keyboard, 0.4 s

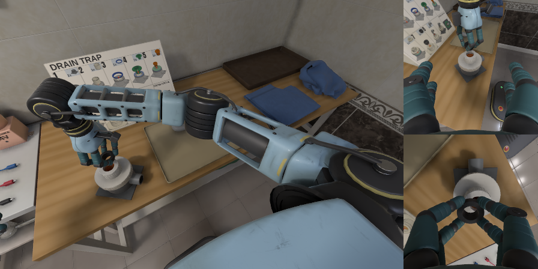R -290 438 261, 1 100 1, -14 1 -99, 16, tips 20 -16 129, 19 17 130, -19 17 130, -19 -17 130. L -428 341 103, 60 47 64, 73 0 -68, 112, tips 19 66 131, 19 -66 131, -19 -66 131, -19 66 131. Base. Head -32 52. Camera 1388, 0 78 62, 100 0 0

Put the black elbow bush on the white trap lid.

R> a2 f1 s1 q1 x14 thumb -1 0 0
